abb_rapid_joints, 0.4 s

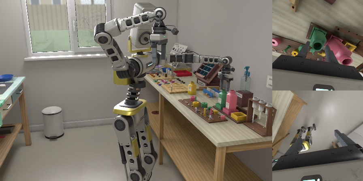R joints 9 137 17 96 141 -105 17, 302 -354 1331, 0 0 -100, 0 -100 0, 110. L joints 85 50 -83 64 -94 91 -119, 541 389 1009, 0 0 -100, 74 -67 0, 52. Torso joints 475. Base. Camera 721 -1505 1534, -41 87 -28, 91 42 -1
T_ROB_R: MoveAbsJ [8.6,136.5,16.8,96.2,141.0,-105.1,17.1], vmax, fine, tool0;
T_ROB_R: g_MoveTo 110.0;
T_ROB_L: MoveAbsJ [84.7,49.7,-82.8,63.5,-94.5,91.4,-118.5], vmax, fine, tool0;
T_ROB_L: g_MoveTo 52.0;
Set_torso [475.4];
Set_base [0.0,0.0,0.0];

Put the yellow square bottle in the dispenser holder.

T_ROB_L: MoveAbsJ [85.9,60.8,-81.1,73.4,-93.5,94.6,-97.5], vmax, fine, tool0;
Set_base [-0.1,0.1,0.0];
